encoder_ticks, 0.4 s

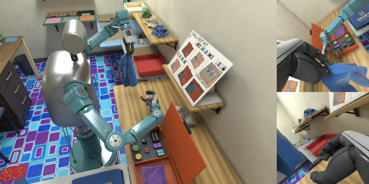R joints 50 50 -46 89 140 -59 -5, 468 -134 230, -52 82 -25, 83 55 10, 40, tips 15 20 124, 21 74 125, 4 74 125. L joints 116 28 -61 97 111 -87 5, 401 39 464, 0 0 -100, -26 97 0, 0, tips 18 -45 122, 26 -58 125, 5 -52 123. Torso joints 297. Base. Camera 234 -949 1012, 17 73 -66, 97 -23 0
2618,2613,1524,3060,3639,1377,1992,40,15,20,124,21,74,125,4,74,125,3364,2371,1358,3156,3314,1059,2103,0,18,-45,122,26,-58,125,5,-52,123,297,0,0,2048

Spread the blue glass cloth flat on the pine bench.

2664,2586,1514,3049,3551,1313,1887,40,15,19,124,21,74,125,4,73,125,3363,2371,1359,3155,3314,1059,2102,0,18,-67,111,20,-39,117,5,-48,121,297,0,0,2048
